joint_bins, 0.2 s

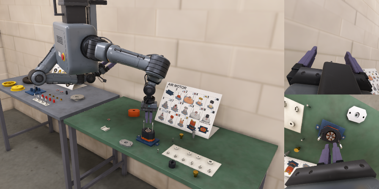R joints 78 64 -111 123 -65 -21 92, 327 -303 982, 1 0 -100, -79 61 0, 12. L joints -52 -6 1 138 -7 35 -4, 328 233 1246, 86 0 51, 0 -100 0, 94. Torso joints 587. Base. Camera -401 -1396 1640, 49 80 -35, 85 -52 2

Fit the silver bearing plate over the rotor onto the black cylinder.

137 133 134 141 113 135 131 34 128 128 128 128 128 128 128 255 128 128 128 128
